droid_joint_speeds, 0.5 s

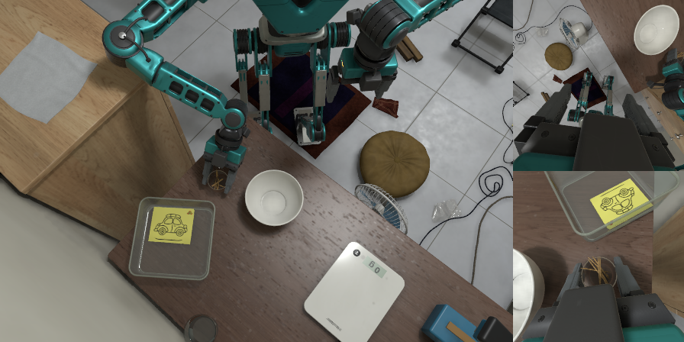R joints 90 49 -112 111 -139 76 -76, 523 -271 33, 57 -30 -77, -47 -88 0, 54. L joints 132 17 -108 82 -50 92 -120, 438 51 308, 0 0 -100, 0 -100 0, 94. Torso joints 93. Camera 850 -195 1024, -33 3 -94, 9 100 0

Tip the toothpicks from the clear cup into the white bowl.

[0.06, 0.02, 0.03, 0.04, 0.07, 0.04, -0.05, 0.48, 0.00, 0.00, 0.00, 0.00, 0.00, 0.00, 0.00, 0.00, 0.000]
